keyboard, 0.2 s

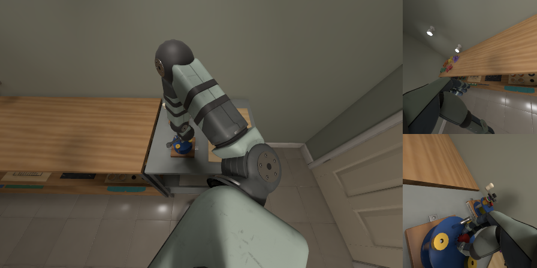R -110 633 408, 0 100 -1, -37 1 93, 16, tips 12 22 104, 20 49 106, 5 52 105, -8 36 49. L -532 312 -29, 0 100 0, 81 0 -59, 81, tips 13 10 103, 18 -89 104, 3 -89 105, -11 -90 102. Base. Head -54 55. Camera 734, 0 82 57, 100 0 0

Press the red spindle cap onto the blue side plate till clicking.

R> z8 index 0 5 0 middle 0 2 0 ring 0 -1 3
